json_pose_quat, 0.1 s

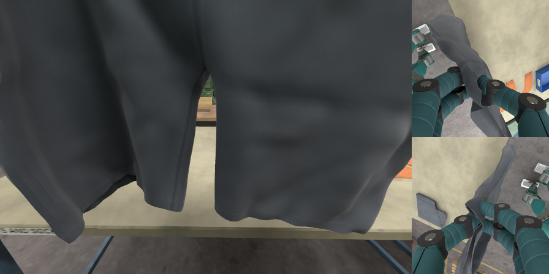R 358 -190 547, 28 20 -94, -90 -27 -33, 0, tips 0 -7 147, 12 6 148, -12 5 147. L 365 123 547, 27 -20 -94, 86 -38 33, 0, tips 0 2 141, 12 -8 145, -12 -8 145. Base. Head 0 20. Camera 203 0 280, 94 0 -34, 0 -100 0
{"right": {"position": [0.358, -0.190, 0.547], "rotation": [0.166, -0.796, 0.579, -0.057], "gripper": 0.000, "thumb": [0.000, -0.007, 0.147], "index": [0.012, 0.006, 0.148], "middle": [-0.012, 0.005, 0.147]}, "left": {"position": [0.365, 0.123, 0.547], "rotation": [0.161, 0.829, 0.533, 0.060], "gripper": 0.000, "thumb": [0.000, 0.002, 0.141], "index": [0.012, -0.008, 0.145], "middle": [-0.012, -0.008, 0.145]}, "base": [0.000, 0.000, 0.000], "head": [0.001, 0.349]}

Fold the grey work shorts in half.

{"right": {"position": [0.356, -0.190, 0.548], "rotation": [0.166, -0.796, 0.579, -0.058], "thumb": [0.000, 0.027, 0.124], "index": [0.012, -0.021, 0.132], "middle": [-0.012, -0.019, 0.132]}, "left": {"position": [0.363, 0.124, 0.549], "rotation": [0.161, 0.829, 0.532, 0.061], "thumb": [0.000, -0.018, 0.128], "index": [0.012, 0.011, 0.135], "middle": [-0.012, 0.012, 0.135]}, "head": [0.001, 0.348]}
